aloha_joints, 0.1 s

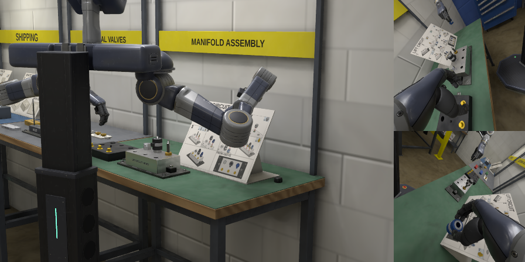R joints 85 70 -66 93 107 -102 -69, 373 -363 194, 3 0 -100, 20 98 1, 27, tips 15 26 124, 24 67 125, 7 69 125, -10 42 56, -22 42 51. L joints 73 79 -78 86 114 -88 -69, 432 306 180, 0 0 -100, -12 99 0, 50, tips 15 -14 125, 24 -79 125, 7 -79 125, -10 -40 66, -22 -39 60. Torso joints 663. Base. Camera -1443 -1138 571, 88 45 -18, 45 -89 0
[1.273, 1.387, -1.357, 1.507, 1.981, -1.544, -1.205, 0.52, 0.015, -0.014, 0.125, 0.024, -0.079, 0.125, 0.007, -0.079, 0.125, -0.010, -0.040, 0.066, -0.022, -0.039, 0.060, 1.484, 1.223, -1.144, 1.615, 1.862, -1.777, -1.198, 0.28, 0.015, 0.026, 0.124, 0.024, 0.067, 0.125, 0.007, 0.069, 0.125, -0.010, 0.042, 0.056, -0.022, 0.042, 0.051, 0.663, 0.000, 0.000, 0.000]

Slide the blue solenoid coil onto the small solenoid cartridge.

[1.272, 1.387, -1.356, 1.504, 1.982, -1.545, -1.205, 0.52, 0.015, -0.014, 0.125, 0.024, -0.079, 0.125, 0.007, -0.079, 0.125, -0.010, -0.040, 0.066, -0.021, -0.039, 0.060, 1.378, 1.283, -1.244, 1.719, 1.985, -1.769, -1.251, 0.12, 0.017, 0.044, 0.119, 0.022, 0.059, 0.123, 0.006, 0.060, 0.122, -0.011, 0.043, 0.056, -0.022, 0.042, 0.051, 0.663, 0.000, 0.000, 0.000]
